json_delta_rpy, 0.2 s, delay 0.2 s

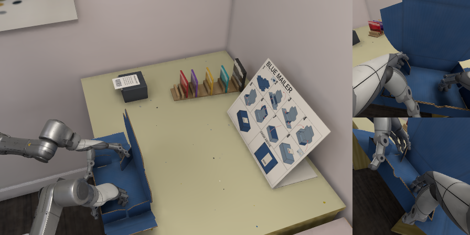R 517 -76 20, -5 -2 -100, 92 40 -6, 78, tips 11 3 134, 25 101 135, 6 94 134, -11 99 132. L 547 56 49, 19 -61 -77, -92 -38 7, 104, tips 6 32 120, 33 -139 116, 6 -135 119, -11 -130 120. Base. Camera 534 -735 1074, 23 67 -71, 95 -32 1

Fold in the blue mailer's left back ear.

{"right": {"position": {"x": -1.4, "y": 1.1, "z": 11.5}, "grip": 0.80, "index": {"index_x": -0.3, "index_y": -1.3, "index_z": 0.3}, "middle": {"middle_x": 0.4, "middle_y": 1.1, "middle_z": 0.0}}, "left": {"position": {"x": 0.5, "y": -0.1, "z": -0.3}, "thumb": {"thumb_x": 0.1, "thumb_y": -0.9, "thumb_z": 0.7}}}
